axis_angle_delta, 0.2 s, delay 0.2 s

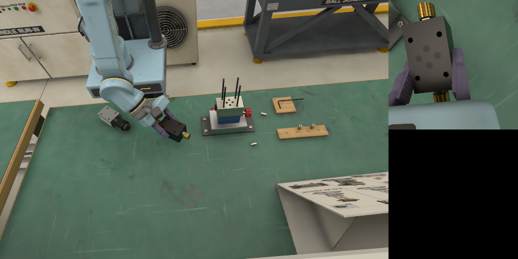R 490 237 81, 37 58 -73, 84 -54 0, 46. Base. Camera 873 330 654, -56 -1 -83, 6 100 -5

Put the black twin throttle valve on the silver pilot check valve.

position: -2.2 4.3 9.3; rotation: 0.04 0.01 1.00 10.4; gripper: 3.6
